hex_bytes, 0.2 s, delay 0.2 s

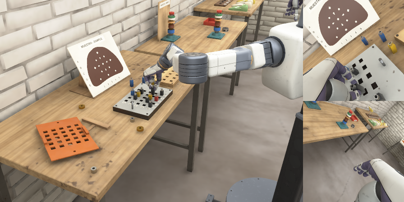R 771 398 1666, 0 100 0, 2 0 100, 96, tips 15 -12 123, 21 106 124, 4 106 125, -13 107 122, -28 104 102. L 11 652 1292, 0 100 0, 90 -1 -44, 2, tips 15 -36 124, 16 -60 125, 7 -45 63, -10 -42 56, -22 -42 51. Base. Camera 726, 0 49 87, 100 0 0

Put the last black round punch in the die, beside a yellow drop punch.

80080080080080080000080080080080080080080080080080080080080080080080481482F8608097BAFFF800800800800800800800800800800800800800800800800800800
